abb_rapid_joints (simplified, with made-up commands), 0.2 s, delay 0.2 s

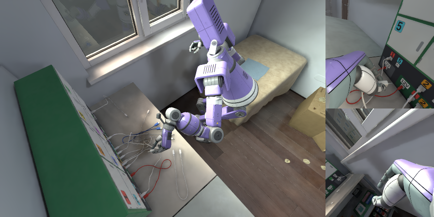R joints -9 16 62 136 111 -74 21, 277 -282 127, 22 91 -36, 97 -24 0, 13, tips 15 27 124, 15 66 125, 6 44 74, -10 41 66. L joints 8 48 53 128 6 -103 118, 320 636 172, 61 46 -64, 60 -80 0, 0, tips 15 -37 124, 16 -59 126, 7 -45 63, -10 -43 56. Torso joints 342. Base. Camera 135 865 1006, 22 -50 -84, -95 -29 -7
T_ROB_R: MoveAbsJ [-8.6,15.8,61.7,136.2,110.8,-74.4,20.8], v10, fine, tool0;
T_ROB_R: g_MoveTo 12.6;
T_ROB_R: Set_thumb [15.0,27.3,124.4];
T_ROB_R: Set_index [15.0,66.2,125.0];
T_ROB_R: Set_middle [6.1,43.7,74.5];
T_ROB_R: Set_ring [-10.4,40.6,66.1];
T_ROB_L: MoveAbsJ [8.1,47.7,52.5,127.6,5.9,-103.4,117.9], v10, fine, tool0;
T_ROB_L: g_MoveTo 0.0;
T_ROB_L: Set_thumb [14.6,-37.3,124.4];
T_ROB_L: Set_index [15.6,-59.2,125.7];
T_ROB_L: Set_middle [7.0,-45.1,63.0];
T_ROB_L: Set_ring [-10.1,-43.2,56.2];
Set_torso [341.9];
Set_base [0.0,0.0,0.0];

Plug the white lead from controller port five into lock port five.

T_ROB_R: g_MoveTo 12.1;
T_ROB_R: Set_thumb [14.8,27.1,123.8];
T_ROB_R: Set_index [15.1,66.6,125.1];
T_ROB_R: Set_middle [5.7,43.1,74.1];
T_ROB_R: Set_ring [-10.4,40.6,66.2];
T_ROB_L: MoveAbsJ [11.6,51.6,49.5,107.8,0.0,-98.0,123.8], v400, fine, tool0;
T_ROB_L: Set_thumb [17.6,-51.3,119.4];
T_ROB_L: Set_index [18.1,-44.4,120.7];
T_ROB_L: Set_middle [6.9,-45.2,63.5];
T_ROB_L: Set_ring [-10.1,-43.2,55.3];
